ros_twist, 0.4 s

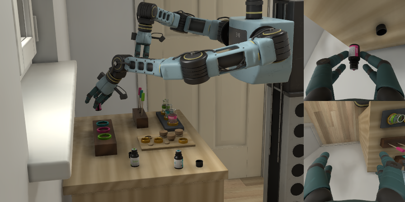R 468 -234 201, 17 -1 -99, 9 100 0, 112, tips 19 -66 131, 19 66 131, -19 66 131, -19 -66 131. L 674 -80 81, 51 -44 -74, 57 82 -9, 21, tips 18 18 131, 19 -19 131, -19 -29 131, -19 29 131. Base. Camera 684 1572 522, -14 -95 -26, -99 15 -3

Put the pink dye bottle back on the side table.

right_twist: {linear: {x: -0.001, y: 0.000, z: 0.000}, angular: {x: 0.01, y: 0.00, z: 0.00}}
right_gripper: {position: 0.112}
right_thumb: {thumb_x: 0.000, thumb_y: 0.000, thumb_z: 0.000}
right_index: {index_x: 0.000, index_y: 0.000, index_z: 0.000}
right_middle: {middle_x: 0.000, middle_y: 0.000, middle_z: 0.000}
right_ring: {ring_x: 0.000, ring_y: 0.000, ring_z: 0.000}
left_twist: {linear: {x: 0.006, y: -0.003, z: -0.071}, angular: {x: 0.07, y: -0.06, z: -0.06}}
left_gripper: {position: 0.007}
left_thumb: {thumb_x: 0.000, thumb_y: 0.000, thumb_z: 0.000}
left_index: {index_x: 0.000, index_y: 0.000, index_z: 0.000}
left_middle: {middle_x: 0.000, middle_y: 0.000, middle_z: 0.000}
left_ring: {ring_x: 0.000, ring_y: 0.000, ring_z: 0.000}
cmd_vel: {linear: {x: 0.000, y: 0.000}, angular: {z: 0.000}}
